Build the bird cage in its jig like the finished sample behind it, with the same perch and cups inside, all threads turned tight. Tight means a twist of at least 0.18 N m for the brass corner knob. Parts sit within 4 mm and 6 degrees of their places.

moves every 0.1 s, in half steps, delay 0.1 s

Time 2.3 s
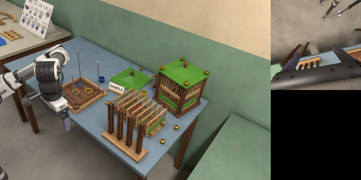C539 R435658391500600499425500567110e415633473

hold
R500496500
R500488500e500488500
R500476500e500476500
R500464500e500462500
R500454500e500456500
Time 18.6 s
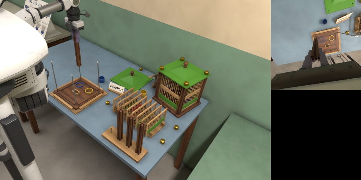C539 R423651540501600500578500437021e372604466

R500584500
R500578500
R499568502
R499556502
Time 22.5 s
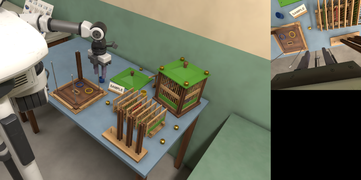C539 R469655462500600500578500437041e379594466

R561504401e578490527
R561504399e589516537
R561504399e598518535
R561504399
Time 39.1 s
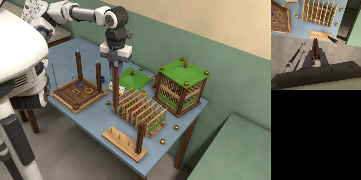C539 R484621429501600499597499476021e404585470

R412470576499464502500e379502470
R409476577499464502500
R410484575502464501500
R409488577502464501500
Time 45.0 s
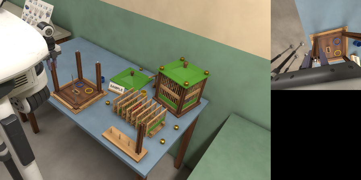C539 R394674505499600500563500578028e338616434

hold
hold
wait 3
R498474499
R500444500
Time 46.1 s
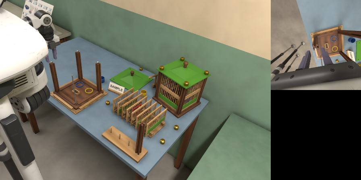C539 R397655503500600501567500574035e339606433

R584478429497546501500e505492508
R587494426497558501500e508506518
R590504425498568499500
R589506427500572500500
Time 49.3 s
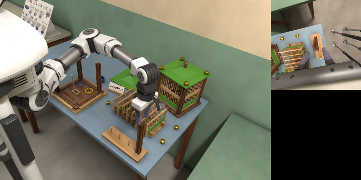C539 R517662401500600499437499422041e457609469

hold
R500520500
R502540501
R502554501
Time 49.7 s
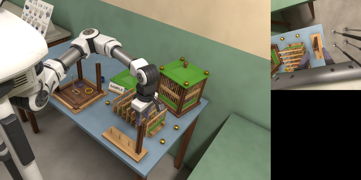C539 R518666401500600500437500422041e458610469

R500554500
R498546499
R500532500
R500518500
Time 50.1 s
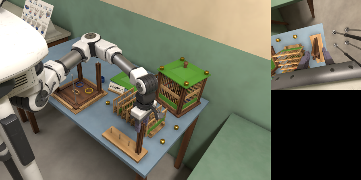C539 R518675401500600500437500422041e458615469

hold
hold
R500500500500500500460
R500500500500500500460
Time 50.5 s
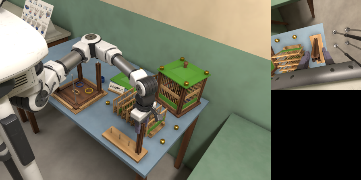C539 R518676401500600500437500422041e458615470

R500500500500500500460
R500500500500500500468
hold
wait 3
R500470500
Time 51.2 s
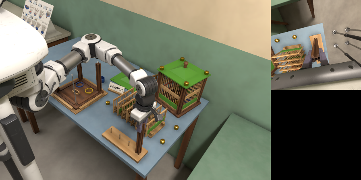C539 R518676401500600500437500422021e458615470

R497440503
R487412512
R469406527
R446416546e431472525
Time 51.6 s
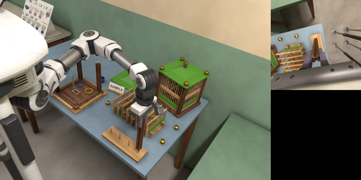C539 R516663402501600499437500422021e454608471

R428432561
R417446569499500502500
R413450572e376474524
R413452572e367464514
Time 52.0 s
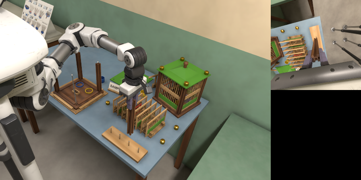C539 R502650414501600499437500422021e433604476

R415450573e366468505
R415450573e364464492
R415450573e367474484
R413450572e367474474
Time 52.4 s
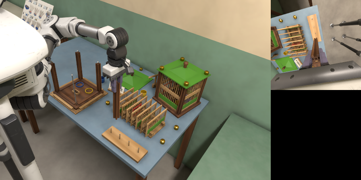C539 R485640429501600499437500422021e406598476

R413450572e374482466
R415450573e376476454
R415450573e385480448
R415450573e394478441
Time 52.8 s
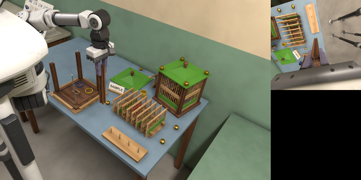C539 R468630443501600499437500422021e381594467

R415450573e404476436
R415452573e413470429
R416450571e426476434
R416450571e437474434
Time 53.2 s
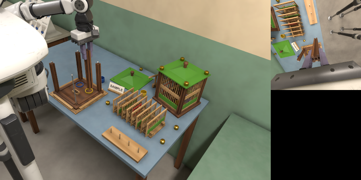C539 R451620458501600499437500422021e363589454

R416452571e452484446
R419460568e461482449
R428470561e469486456
R449492545e479492471
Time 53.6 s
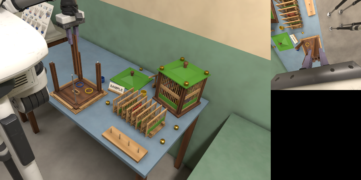C539 R435611472501600499437500423021e354586444

R469510527e485508488
R487514512e493510497
hold
hold
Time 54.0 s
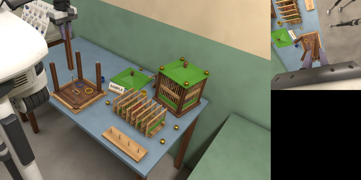C539 R429612477501600500437500423021e352587442

hold
R500516500
R500532500
R500536500
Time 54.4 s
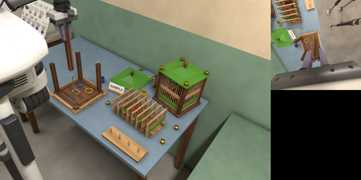C539 R429615477501600500437500422021e352589442

R500526500
R500518500
R500514500
R500512500
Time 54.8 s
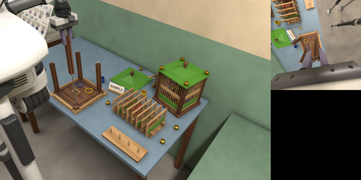C539 R429619477501600500437500422021e351591442

R500510500
R500506500
hold
hold
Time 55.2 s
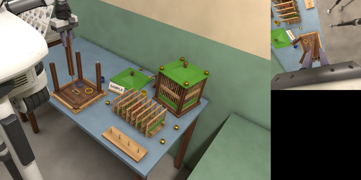C539 R429621477501600500437500422021e350592442

R500524500
R500550500e492518499
R500574500e487504484
R501582498e487500482
R501588498e486516491
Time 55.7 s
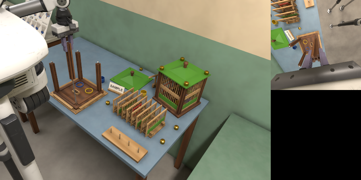C539 R429631477500600500437500422021e348593440

R501588498498500499500
R500588500
R500588500
R500588500
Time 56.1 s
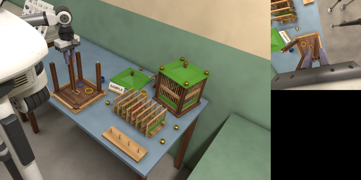C539 R429649477501600499437499422022e346601441

R500584500
R500576500
R501566498
R501556498
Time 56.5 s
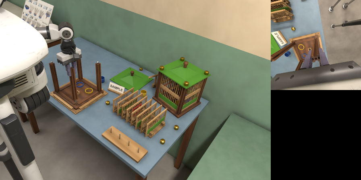C539 R429665477501600499437499422021e345608443

R500544500
R500532500
R500520500
R500510500
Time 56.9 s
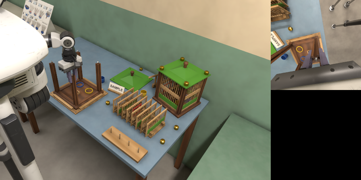C539 R429674477501600499437499422021e345612443

R500504500
hold
hold
R500500500
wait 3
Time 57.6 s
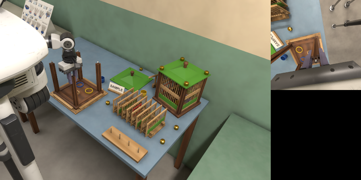C539 R429674476501600499437500422021e345612443

R500500500500500500514
hold
hold
hold
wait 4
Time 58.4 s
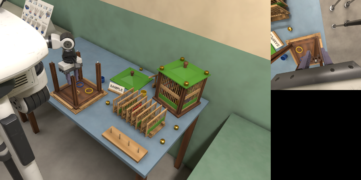C539 R429674476501600499437500422035e345612443

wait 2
R500474500
R501444503
R505416515500498500500
R512410532500494500526
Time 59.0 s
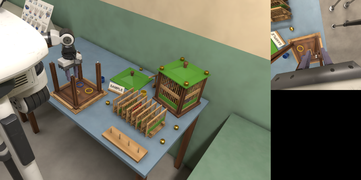C539 R429665477501600499437500422035e345607443

R524424562500482500500
R535448590500472500500
R541468607499460502500
R544480610500454500500
